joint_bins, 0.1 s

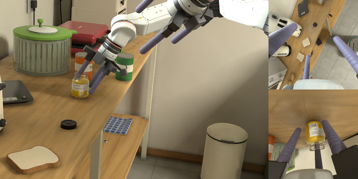R joints 101 79 64 101 58 57 -13, 655 -500 46, 49 -3 -87, -38 89 -25, 69. L joints 140 50 61 122 105 43 -26, 555 18 358, 39 -63 -67, -92 -27 -29, 116. Torso joints 776. Camera 809 1031 573, -20 -92 -33, -98 18 8

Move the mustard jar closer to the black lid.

130 126 128 133 123 132 135 132 128 128 128 128 128 128 128 255 128
